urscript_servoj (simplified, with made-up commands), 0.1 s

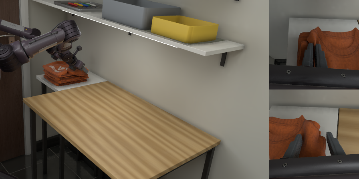R joints -57 142 41 101 -37 -27 -22, 675 -237 87, 77 -9 -63, -17 -98 -7, 52. L joints 105 6 -124 64 -22 0 -49, 741 -78 93, 63 -44 -64, -52 -85 6, 5. Torso joints 596. Base. Camera -885 -1226 722, 86 34 -37, 40 -91 10
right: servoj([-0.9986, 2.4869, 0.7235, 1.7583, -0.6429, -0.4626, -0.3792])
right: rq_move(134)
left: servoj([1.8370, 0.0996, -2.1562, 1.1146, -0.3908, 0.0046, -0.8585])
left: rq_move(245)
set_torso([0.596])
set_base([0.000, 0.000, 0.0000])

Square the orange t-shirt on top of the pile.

right: servoj([-0.9937, 2.4895, 0.7278, 1.7585, -0.6512, -0.4571, -0.3742])
right: rq_move(146)
left: rq_move(246)
set_base([0.000, 0.000, 0.0002])
